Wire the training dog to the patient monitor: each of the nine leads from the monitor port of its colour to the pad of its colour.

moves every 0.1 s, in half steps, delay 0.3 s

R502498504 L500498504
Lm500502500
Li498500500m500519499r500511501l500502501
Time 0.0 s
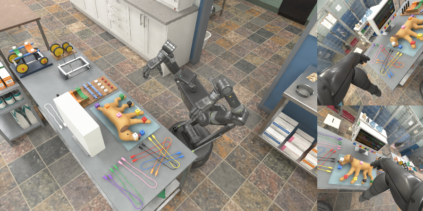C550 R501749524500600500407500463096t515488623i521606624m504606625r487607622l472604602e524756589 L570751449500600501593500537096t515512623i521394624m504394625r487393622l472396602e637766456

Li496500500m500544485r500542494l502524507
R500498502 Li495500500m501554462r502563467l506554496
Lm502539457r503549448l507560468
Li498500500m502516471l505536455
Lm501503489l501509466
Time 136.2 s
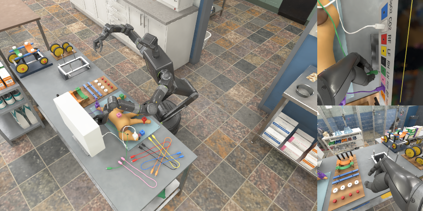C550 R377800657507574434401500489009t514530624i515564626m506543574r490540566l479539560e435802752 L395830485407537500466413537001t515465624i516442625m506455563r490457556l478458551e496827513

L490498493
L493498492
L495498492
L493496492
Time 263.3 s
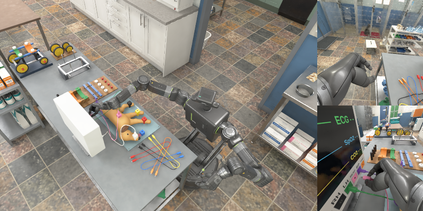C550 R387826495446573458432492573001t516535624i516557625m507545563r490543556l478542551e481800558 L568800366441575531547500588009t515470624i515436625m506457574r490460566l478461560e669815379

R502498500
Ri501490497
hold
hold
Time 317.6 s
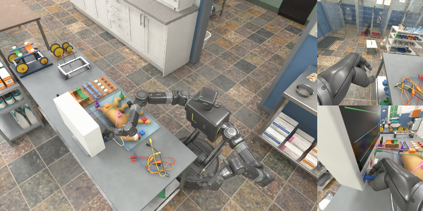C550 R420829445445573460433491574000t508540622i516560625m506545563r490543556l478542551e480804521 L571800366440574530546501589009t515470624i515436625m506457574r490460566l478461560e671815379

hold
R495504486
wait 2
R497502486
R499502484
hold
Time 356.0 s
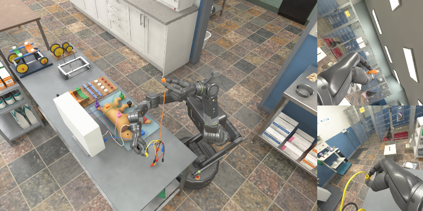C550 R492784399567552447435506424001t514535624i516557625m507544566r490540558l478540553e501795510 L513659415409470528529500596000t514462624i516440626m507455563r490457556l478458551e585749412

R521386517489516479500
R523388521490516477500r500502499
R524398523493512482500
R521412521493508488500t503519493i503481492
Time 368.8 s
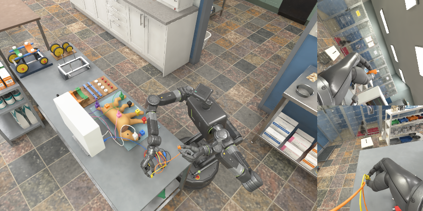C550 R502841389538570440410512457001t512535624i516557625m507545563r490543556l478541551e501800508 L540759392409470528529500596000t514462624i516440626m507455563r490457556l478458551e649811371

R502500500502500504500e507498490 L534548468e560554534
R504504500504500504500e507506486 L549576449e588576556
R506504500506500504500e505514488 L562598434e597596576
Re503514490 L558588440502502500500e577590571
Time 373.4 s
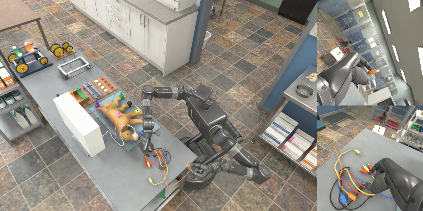C550 R500845430540591487437518425014t515526624i515567625m506543574r490541567l479539560e491802535 L555781377409470528529500596000t514462624i516440626m507455563r490457556l478458551e675829389

R500436504494510500500 L463452544498502494500
R498436506494512500500 L461454547498502494500
R499416510492516501500 L451448555495502492500
R497396516492520501500 L442442564495500490500
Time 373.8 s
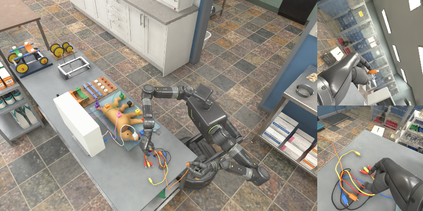C550 R501840430540590485435517426014t515526624i515567625m506543574r490541567l479539560e492800535 L552778379408471528529500596000t514462624i516440626m507455563r490457556l478458551e671828385

R490388533490522501500e512444535 L436444568493500488500
R483396551490522499500e511450551 L436454568493502486500
R477414574490520499500 L442464562493502484500t503475489
R470432590490520501500 L446472558493502482500
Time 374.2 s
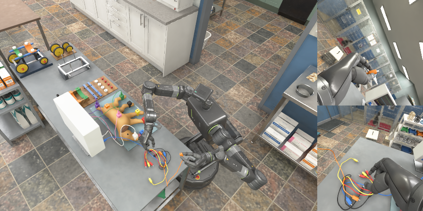C550 R500825431538590477427513433014t515526624i515567625m506543574r490541567l479539560e493792538 L542768389407477530530500595000t514462624i516440626m507455563r490457556l478458551e658816374

R465456603490520501500 L449482549493502482500
R461470609490522501500 L449488543493504482500
R459484613490522499500 L444502534493504480500
R461488613490520501500e525520609 L437514522491504479500
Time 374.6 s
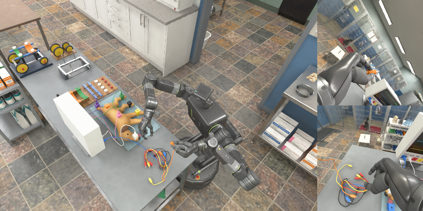C550 R496808441534588467419510442014t515526624i515567625m506543574r490541567l479539560e495785552 L531762400406487532532501595000t514462624i516440626m507455563r490457556l478458551e639800368

R459492613490520501500 L428534507490502477500e446474503
R461492611490520501500 L421548493488502475500e452480503
R461492611490522499500 L421558483488504475500
R461492613490522501500 L422562475490504475500
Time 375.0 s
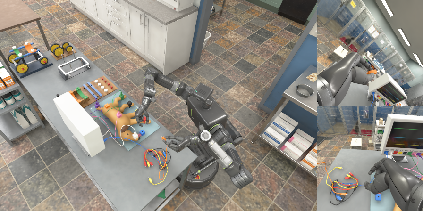C550 R487803465527584454410505456014t515526624i515567625m506543574r490541567l479539560e498788573 L518762408406504535535502594000t514462624i516440626m507455563r490457556l478458551e626791368

R461494611490522501500 L428564469490504475500
R461494611490520501500 L434564466488504473500
R461492611490520499500 L435568462488504473500e458496507
R465494606492520499500 L435570458488502473500e458496507
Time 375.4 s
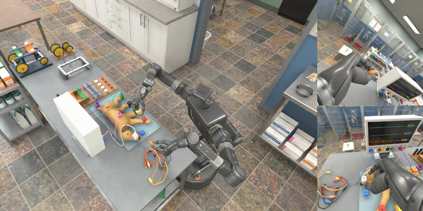C550 R478801487520581444405502470014t515526624i515567625m506543574r490541567l479539560e506795593 L502775406409523536537502593000t514462624i516440626m507455563r490457556l478458551e616789369

R471494586492516501500 L437574456488502473500e452498509
R478494564494512500500 L437580458488504473500e448504509
R486496537496508500500 L440582464490504475500e445506512
R493496520 L440580472490502477500e443508514
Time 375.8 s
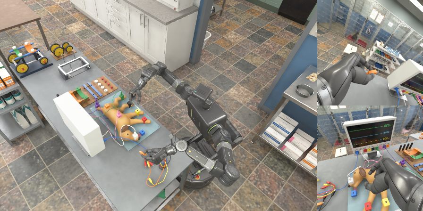C550 R469800509511576436401501483014t515526624i515567625m506543574r490541567l479539560e516802607 L488789398417542536541502591000t514462624i516440626m507455563r490457556l478458551e607789370

R501498508500502500500 L437582486491502479500e431506520
L432584498491502481500e426508527
L438568508493502486500
R502498500 L449554513495500490500
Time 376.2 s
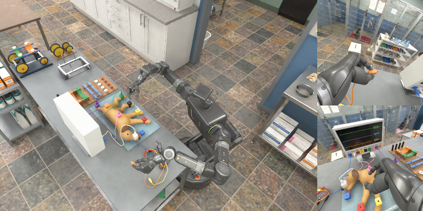C550 R466800518507574433401500490014t515526624i515567625m506543574r490541567l479539560e521805612 L476806391427559534543501590000t514462624i516440626m507455563r490457556l478458551e596790372

L457544515495500492500
L457546517495500492500
L451558523497500492500
L446572532498502494500t505475489e434528538
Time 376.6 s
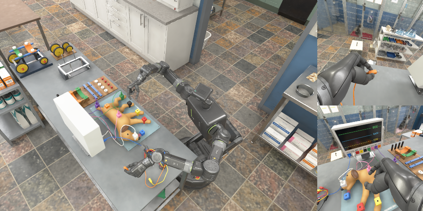C550 R465800519507574433400500490014t515526624i515567625m506543574r490541567l479539560e522805612 L463822391435568533545500589000t514462624i516440626m507455563r490457556l478458551e583792377

L452576535498502496500e438530538
L462572535e450532533
L472566534
L476564530
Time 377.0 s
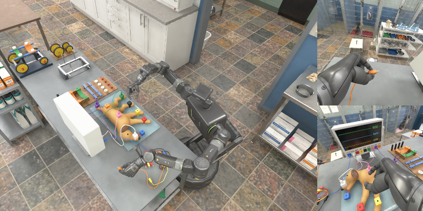C550 R465800519507574433400500490014t515526624i515567625m506543574r490541567l479539560e522805612 L453834396439572532546500589000t514462624i516440626m507455563r490457556l478458551e571796383

L480556525
L483548519
L491536513
L496528506
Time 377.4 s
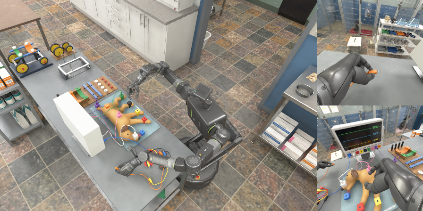C550 R465800519507574433400500490014t515526624i515567625m506543574r490541567l479539560e522805612 L446848403439573531546500589000t514462624i516440626m507455563r490457556l478458551e563803389

L500520502e491508509
L500514502
hold
hold
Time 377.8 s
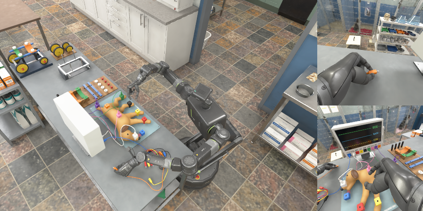C550 R465800519507574433400500490014t515526624i515567625m506543574r490541567l479539560e522805612 L443857406439573531546500589000t514462624i516440626m507455563r490457556l478458551e559809392

L504498498
hold
hold
hold
hold
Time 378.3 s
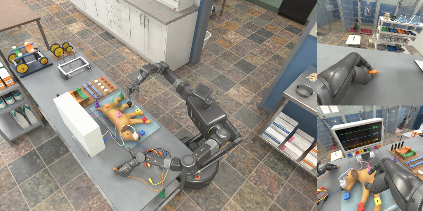C550 R465800519507574433400500490014t515526624i515567625m506543574r490541567l479539560e522805612 L443859406439573531546500589000t514462624i516440626m507455563r490457556l478458551e558809393

R506498496 L500496500
hold
hold
R502496500
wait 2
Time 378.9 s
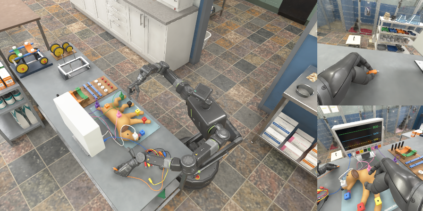C550 R466800518507574433400500490014t515526624i515567625m506543574r490541567l479539560e522805612 L443859406439573531546500589000t514462624i516440626m507455563r490457556l478458551e558809393

L506500498t502487495i502514495
L508500495t501500500i500501500
L508500495t500501500i500499500
Lt500501500i500498500
L502490500t500501500i500498500
L504480500t500502500i500498500
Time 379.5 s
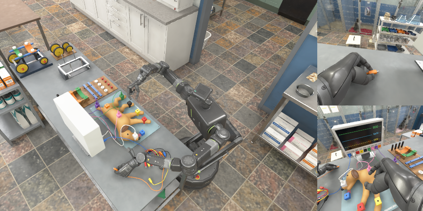C550 R466800519507574433400500490014t515526624i515567625m506543574r490541567l479539560e521805612 L443859406439573531546500589002t514464624i515439626m507455563r490457556l478458551e559809392

L508470499t500509500i499493499m500501504r500501502l500502503
L518466499t501508500i500495499r500502506l500501503
L534464498t501506500i500497500m500501508r500501505l501502506
L546468497l501500503
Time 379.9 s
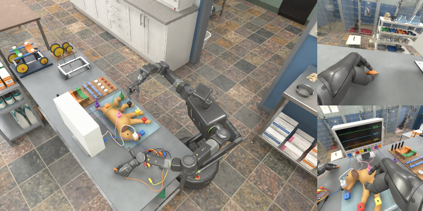C550 R466800519507574433400500490014t515526624i515567625m506543574r490541567l479539560e521805612 L443857406439573531546500589005t514466624i515436626m507455563r490457556l478458551e559808392

L534480498m500499504r500500502l500500503e523482480
L516492499m500500502r500500502l500500502
Lm500500502r500500502
Lr500500502
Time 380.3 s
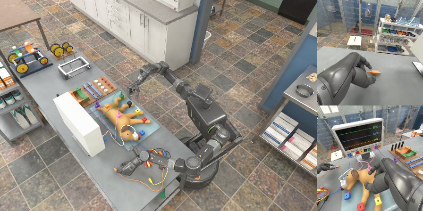C550 R466800518507574433400500490014t515526624i515567625m506543574r490541567l479539560e521805612 L450851406439573531546500589014t515473624i515432626m507457571r490459562l478460556e564805388

Lm500500502l500500501
L494500498502508500500
L480504495502522502500r500501501
L469512492502536502500l501501501
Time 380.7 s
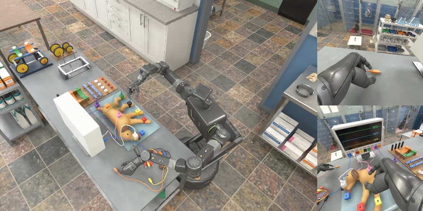C550 R465800519507574433400501490014t515526624i515567625m506543574r490541567l479539560e521805612 L450851406439573531546500589014t515473624i515432626m507457573r490459564l478460558e565803387

L469516490502542502500r500501501
L473520492502536504500
L480524493502526506500
L490528497500516504500
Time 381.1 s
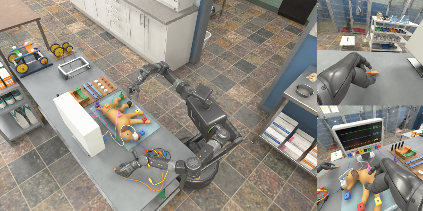C550 R466800519507574433400500490014t515526624i515567625m506543574r490541567l479539560e521805612 L446853405445572542560499580014t515473624i515432626m507457574r490460566l479461559e564805387

L498522498500508502500
L502512500
hold
hold
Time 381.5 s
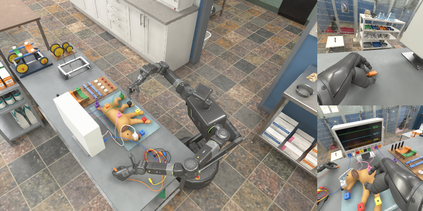C550 R466800518507574433400500490014t515526624i515567625m506543574r490541567l479539560e521805612 L442858405451571552573500569014t515473624i515432626m507457574r490460566l479461560e562812389

hold
Lt500495500i500506500
L502496500
Lt500495500i500507500
Lt500496500i501507500
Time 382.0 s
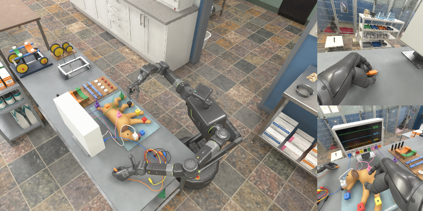C550 R466800519507574433400500490014t515526624i515567625m506543574r490541567l479539560e521805612 L442859405451570552573500568014t515473624i515432626m507457574r490460566l479461560e562813389

Lt500496500i501507500
Lt500496500i501507500
Lt500495498i501507497
L504496500t502485495i503516493m500500497r500500498l500500498
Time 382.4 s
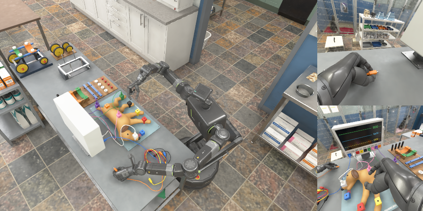C550 R466800519507574433400500490014t515526624i515567625m506543574r490541567l479539560e521805612 L442859405452571552573500568004t515467625i516441626m507457574r490460566l479461560e562813389

L504480500t503476490i505523488r500500497e498486502
L504460500t503474489i504524488m500500497r500500497l501500497e502476500
L506436502504502502500i505524489m500500497r500500497e506472496
L508424503506504502500t503475490m500500497r500500497l501499497
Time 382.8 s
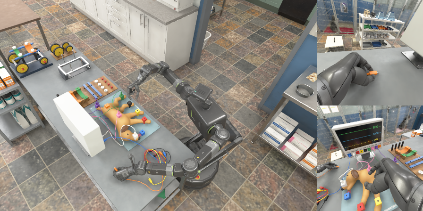C550 R466800519507574433400500490014t515526624i515567625m506543574r490541567l479539560e521805612 L442859405452571552573500568001t515467624i517444626m507457572r490460565l479461559e562813389

L508404503510508505500m500500497r500500497
L510394503514512507500i505525488m500500497r500500497l500500498
L510390501514514507500m500500497r500499497l500500498
L508388503514514507500
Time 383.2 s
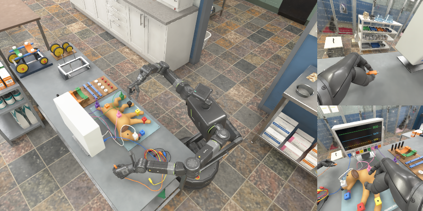C550 R466800519507574433400500490014t515526624i515567625m506543574r490541567l479539560e521805612 L443846405452569555574499567000t515465624i516444626m507456569r490460561l479460555e563808388

L508390503515512509500m500500497r500499498l500499498e500478504
L508390505517512509500
L509388509517512509500
L509394517516514507500m500499499r499499499l500499499
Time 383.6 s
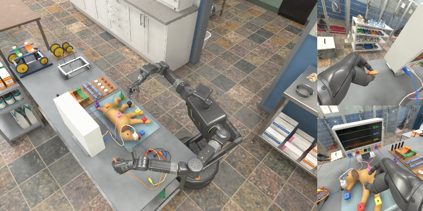C550 R466800518507574433400500490014t515526624i515567625m506543574r490541567l479539560e521805612 L444825406454560565580496560000t515465624i516444626m507456566r490459558l479460553e565805386

L508398532514514507500
L507402544514512507500
L506412562515512509500t504475490r500498499
L507422572515512509500e487474521
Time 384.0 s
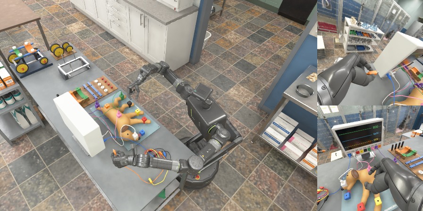C550 R466800518507574433400500490014t515526624i515567625m506543574r490541567l479539560e522805612 L445803409457550575585495552001t515465624i516444626m507456563r490459557l478459551e564800388

L505436584516512507500
L505448584514512507500
L504470558510508505500
L503488522
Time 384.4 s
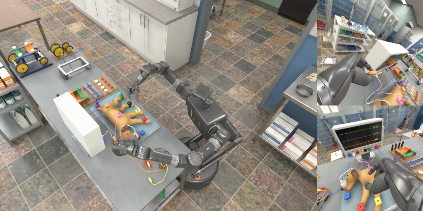C550 R466800519507574433400500490014t515526624i515567625m506543574r490541567l479539560e522805612 L446786423462540583590495544001t515465624i516444626m507455563r490457556l478459551e561795393

hold
L504498498
hold
hold
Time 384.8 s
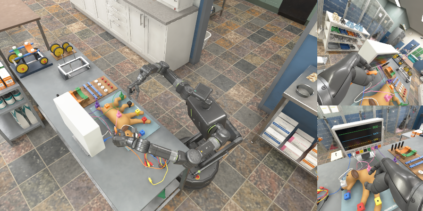C550 R466800519507574433400500490014t515526624i515567625m506543574r490541567l479539560e521805612 L446780433464534587592495540001t515465624i516444626m507455563r490457556l478459551e560794395

hold
hold
B500500504
B500499517
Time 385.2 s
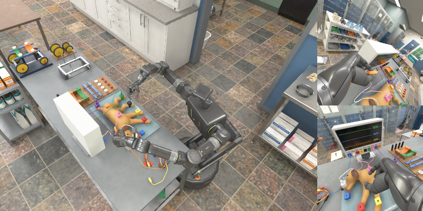C550 R466800519507574433400500490014t515526624i515567625m506543574r490541567l479539560e521805612 L446780432464534587592495540001t515465624i516444626m507455563r490457556l478459551e560794395

B500498535
B501498551
B501497561
B501497564
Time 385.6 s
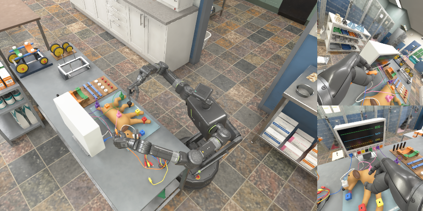C550 R465800514509574433401500487014t515526624i515567625m506543574r490541567l479539560e520805611 L449780428461534586590495543001t515465624i516444626m507455563r490457556l478459551e562794394

B500497560
B500498551
B500498536
B500499518
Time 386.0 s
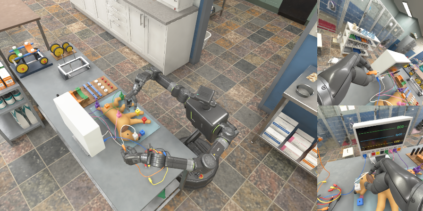C550 R465800492519574436404501472014t515526624i515567625m506543574r490541567l479539560e502805594 L462781403449534579583495556001t515465624i516444626m507455563r490457556l478459551e580794388

R502498500
hold
hold
hold
